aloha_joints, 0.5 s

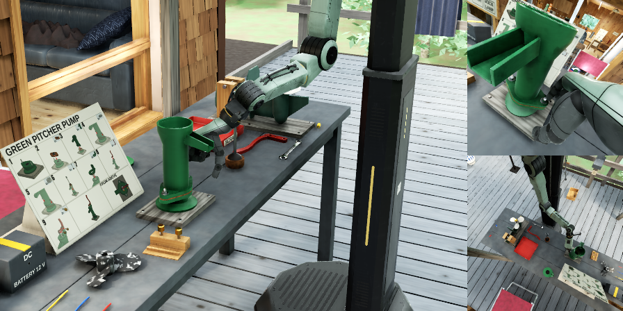R joints -74 3 83 -32 -62 79, 303 476 878, -3 24 -97, 99 15 1, 47, tips 19 12 147, 17 103 149, 8 53 89, -13 48 79. Torso joints 843. Base. Camera -608 2273 1761, 38 -84 -38, -91 -41 1
[-1.291, 0.061, 1.448, -0.565, -1.075, 1.385, 0.41, 0.019, 0.012, 0.147, 0.017, 0.103, 0.149, 0.008, 0.053, 0.089, -0.013, 0.048, 0.079, 0.843, 0.000, 0.000, 0.000]

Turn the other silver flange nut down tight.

[-1.286, 0.015, 1.497, -0.548, -1.078, 1.371, 0.38, 0.019, 0.012, 0.147, 0.020, 0.098, 0.149, 0.008, 0.053, 0.090, -0.013, 0.048, 0.079, 0.843, 0.000, 0.000, 0.001]
